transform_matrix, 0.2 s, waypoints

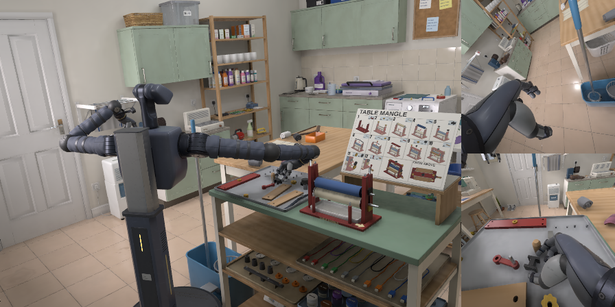R 407 -523 33, -51 44 -74, 66 75 0, 23, tips 15 21 124, 15 73 126, 7 44 74, -10 40 66, -21 39 60. L 410 345 271, 0 1 -100, -100 0 0, 75, tips 15 -2 125, 24 -92 125, 6 -92 126, -10 -40 66, -21 -40 59. Base. Camera -1457 -895 701, 91 31 -26, 30 -95 -8
right matrix: -0.553 0.661 -0.508 0.407 0.491 0.750 0.443 -0.523 0.674 -0.005 -0.739 0.033; gripper: 0.023; thumb: 0.015 0.021 0.124; index: 0.015 0.073 0.126; middle: 0.007 0.044 0.074; ring: -0.010 0.040 0.066; little: -0.021 0.039 0.060
left matrix: -0.002 -1.000 0.000 0.410 -1.000 0.002 0.007 0.345 -0.007 0.000 -1.000 0.271; gripper: 0.075; thumb: 0.015 -0.002 0.125; index: 0.024 -0.092 0.125; middle: 0.006 -0.092 0.126; ring: -0.010 -0.040 0.066; little: -0.021 -0.040 0.059
base: 0.000 0.000 0.000

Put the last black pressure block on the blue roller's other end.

right matrix: -0.554 0.660 -0.507 0.407 0.492 0.751 0.441 -0.523 0.672 -0.005 -0.741 0.028; thumb: 0.015 0.020 0.124; index: 0.015 0.073 0.125; middle: 0.006 0.044 0.073; little: -0.022 0.040 0.059
